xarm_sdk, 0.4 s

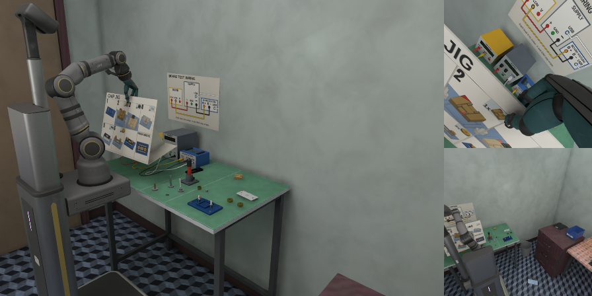R 334 119 383, -23 -1 -97, 97 4 -23, 0, tips 13 32 104, 18 41 105, 3 42 105. Base. Camera -544 -1276 649, 71 63 -30, 67 -74 2
arm.set_servo_cartesian([333.7, 119.2, 383.4, -166.9, 0.2, 92.5])
arm.set_gripper_position(0)
arm.move_thumb(13.4, 31.7, 103.7)
arm.move_index(17.8, 41.4, 104.9)
arm.move_middle(3.3, 41.8, 105.1)
base.move(0.0, 0.0, 0.0)

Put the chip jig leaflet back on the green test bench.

arm.set_servo_cartesian([324.5, 145.6, 379.8, -166.8, 0.0, 92.5])
arm.move_thumb(16.0, 53.8, 93.6)
arm.move_index(15.7, 26.5, 97.5)
arm.move_middle(4.2, 34.3, 100.7)
base.move(0.0, 0.2, 0.0)
